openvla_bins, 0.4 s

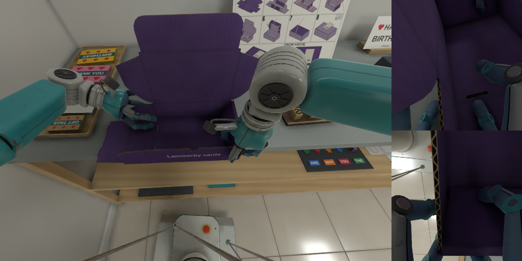R 114 49 392, 0 56 83, 67 -62 42, 17, tips 0 -26 119, 41 0 124, 0 5 121, -5 0 121. L -125 -50 449, 90 27 33, 20 43 -88, 62, tips 0 38 123, 38 0 123, 0 -38 123, -38 0 124. Base. Head 3 56. Camera 1184, 0 -57 -82

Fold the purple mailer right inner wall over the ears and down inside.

128 128 128 128 128 128 1 128 134 126 123 129 123 128 114 122 142 128 122 128 128 128 128 128 128 126 128 128 128 128 128 128 128 128 128 128 128 128 128 128 128 128 128
